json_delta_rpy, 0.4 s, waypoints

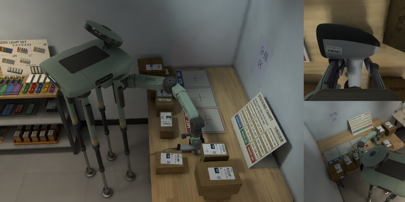R 293 -647 27, -1 0 -100, -65 -76 0, 51. Base. Camera -596 -1236 1438, 49 54 -69, 74 -67 -1

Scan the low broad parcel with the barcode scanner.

{"arm": {"position": {"x": -8.0, "y": 7.9, "z": 70.1}, "rotation": {"roll": -0.1, "pitch": 0.0, "yaw": 1.5}, "grip": 0.38}, "base": {"forward": -0.1, "left": -0.1, "turn_left": 0.0}}
